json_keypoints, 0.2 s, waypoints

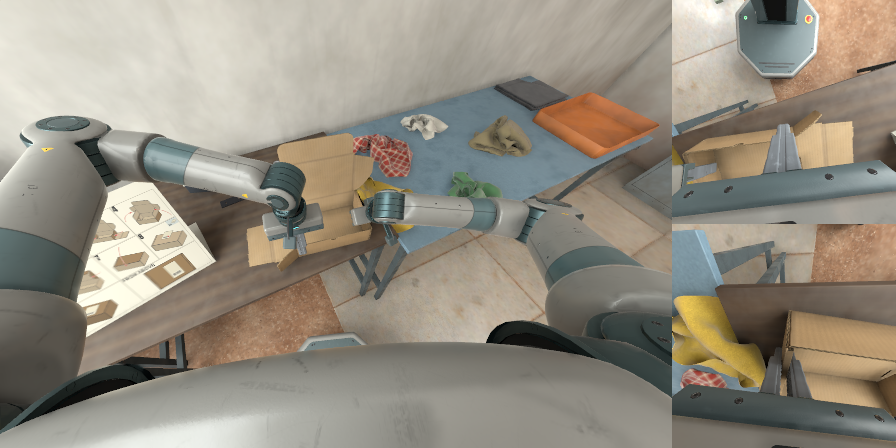R 560 -141 32, 49 8 -87, -17 99 0, 9. L 419 60 109, 1 -1 -100, -17 99 -1, 0. Base. Head -6 57. Camera 125 -7 678, 54 -5 -84, -10 -100 0
{"right": {"points": [501.2, -150.7, 135.6, 562.4, -155.1, 31.5, 557.5, -126.4, 31.5]}, "left": {"points": [417.8, 60.8, 229.0, 416.9, 69.8, 108.9, 420.3, 50.1, 109.0]}, "base": [0.0, 0.0, 0.000], "head": [-0.098, 0.991]}

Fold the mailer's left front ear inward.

{"right": {"points": [500.1, -151.1, 133.9, 562.1, -153.9, 30.4, 557.7, -128.1, 30.3]}, "left": {"points": [400.6, 108.3, 154.4, 399.7, 117.1, 34.3, 403.1, 97.3, 34.5]}, "base": [-0.1, 0.1, 0.000]}
